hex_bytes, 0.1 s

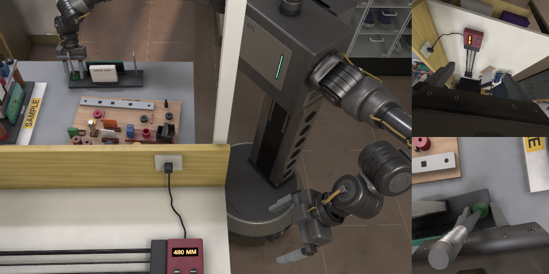R -494 1192 1159, 3 90 -43, -100 0 -6, 45. L 198 842 346, -57 82 -3, 5 0 -100, 110. Base. Camera 1226, 3 81 59, 100 -4 0

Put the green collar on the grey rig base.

8058007F080080080094D800800800800800800000800800800
